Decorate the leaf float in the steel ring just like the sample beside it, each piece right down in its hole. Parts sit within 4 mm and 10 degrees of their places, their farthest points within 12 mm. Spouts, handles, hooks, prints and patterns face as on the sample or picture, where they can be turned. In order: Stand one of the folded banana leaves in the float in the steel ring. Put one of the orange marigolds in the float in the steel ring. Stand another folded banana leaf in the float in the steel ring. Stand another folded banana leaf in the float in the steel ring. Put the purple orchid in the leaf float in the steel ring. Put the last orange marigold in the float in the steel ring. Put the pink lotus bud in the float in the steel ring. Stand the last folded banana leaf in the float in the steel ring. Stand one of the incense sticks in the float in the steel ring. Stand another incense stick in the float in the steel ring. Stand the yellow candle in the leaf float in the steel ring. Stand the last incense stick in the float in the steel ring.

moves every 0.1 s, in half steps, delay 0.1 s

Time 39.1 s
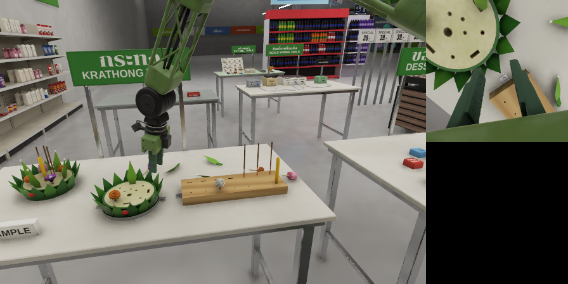C521 R456599440496599512522489597038e521446396

R545504537492498461500
R543504534492498461500
R544506532492500461500
R545506535492500461500
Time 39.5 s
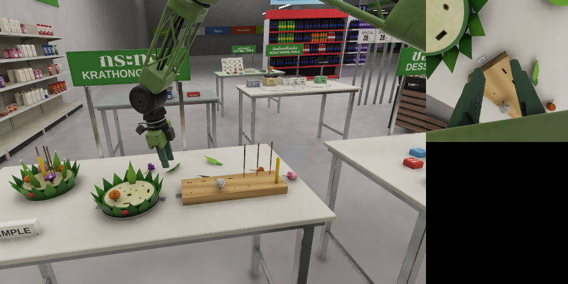C521 R465600446521598507518489598038e518455402

R545506535490500463500
R544506532490502463500
R542508532490502463500
R542510530490504463500
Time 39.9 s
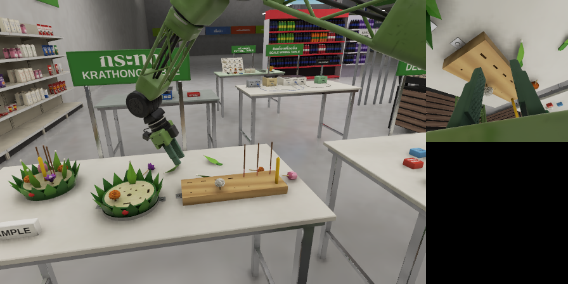C521 R475601454547588499516492598038e515469409

R544512531490504463500
R544516531490504463500
R543518528490506463500
R542522524489506465500
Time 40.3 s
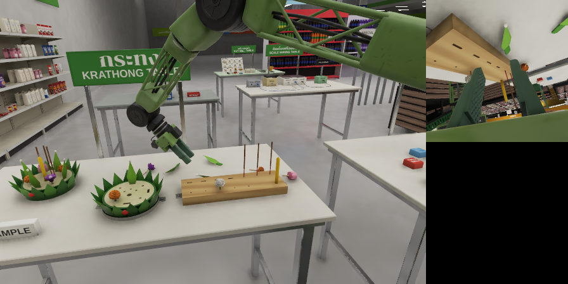C521 R484604460569572491518496598038e513487417

R541528519489506469500
R534534512491506477500
R525534508493504484500
R514520503
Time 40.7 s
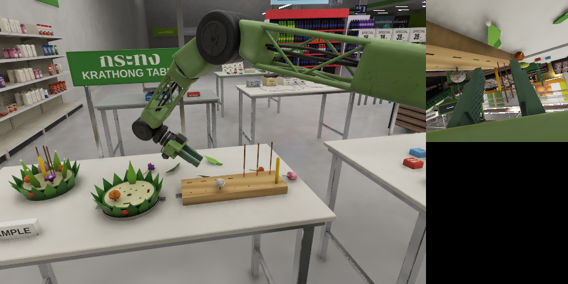C521 R492610464581555482522500598038e513503422

hold
hold
hold
hold
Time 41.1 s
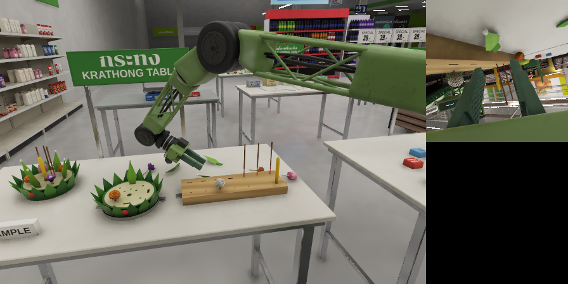C521 R493611464582553482522500598038e513504423

hold
R511518496500500498500
R522536493498500498500
R528542494
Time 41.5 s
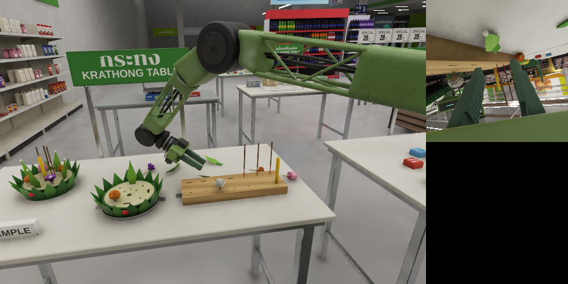C521 R495614464583553482522500598038e513506423

R526536496
R522528495
R515522495
R511514498
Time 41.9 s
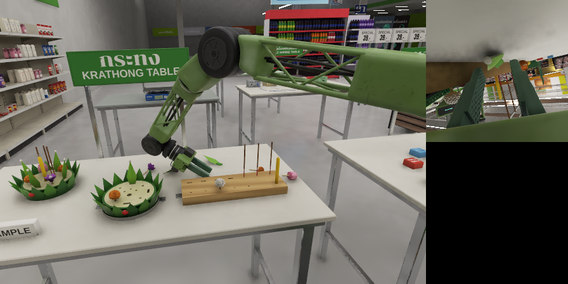C521 R500621463583552481522500598038e513507424

R506508499
hold
R500500500
hold
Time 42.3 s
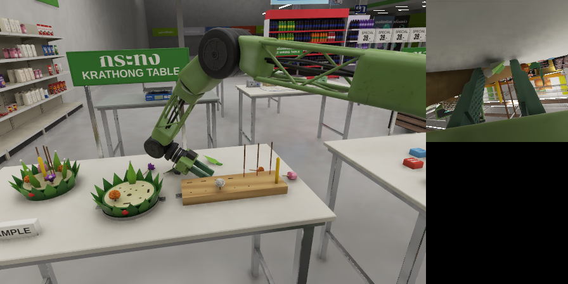C521 R501623462583552481522500598038e513507425

hold
R500502500500500500491
R502504500500500500485
R502504498
R502504498
R502504498500500500497
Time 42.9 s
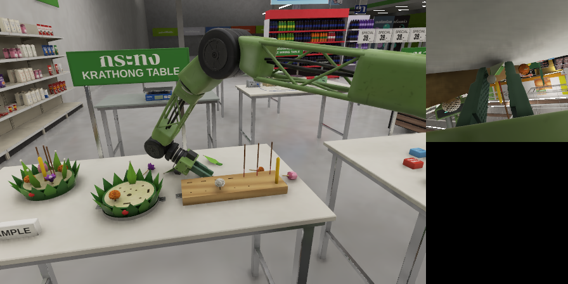C521 R502623462583552481522500598023e513508425

R502504498500500500490
R500504498500500500494
hold
hold
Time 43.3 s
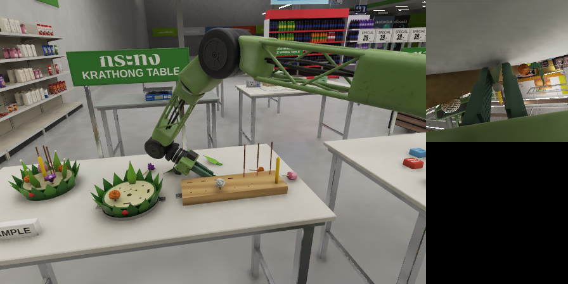C521 R502623462583552482522500598016e513508425

hold
R500498500
R500494500500500502492
hold
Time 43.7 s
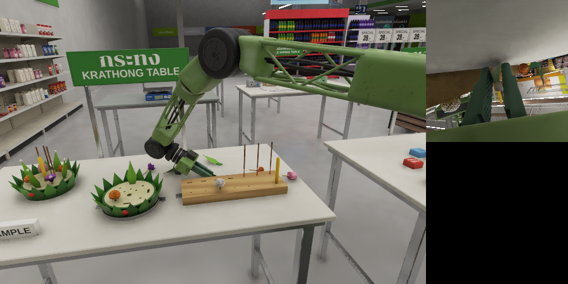C521 R502622462583553482522500598012e513507425

R500500498500500500495
hold
R500500500
R500490500
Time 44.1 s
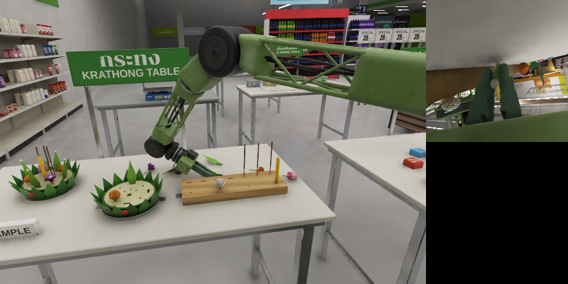C521 R502622462583552482521500598010e513506425

R500478500
R500466500
R500462500
R500474500
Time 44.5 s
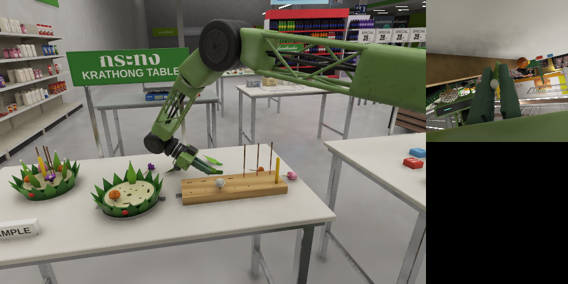C521 R502616462583553482522500598009e514501424

R500490500
hold
hold
R491476496495496503500
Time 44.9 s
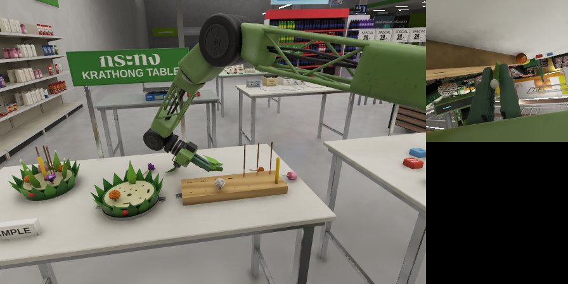C521 R502615462583553482522500598009e514500424

R481456492492490506500
R469446485487484511500
R457454480482480516500
R451464479480476518500
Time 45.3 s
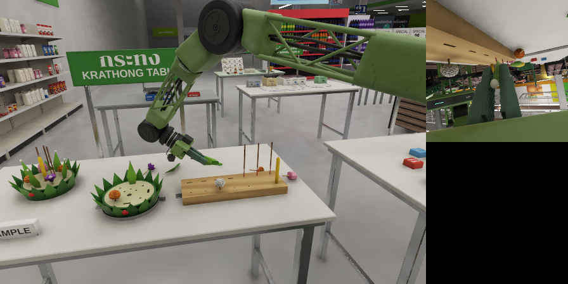C521 R495605459580558485510511599009e514490419

R451468479480476518500
R451476479480476518500
R451478479478476516500
R450482476478476516500
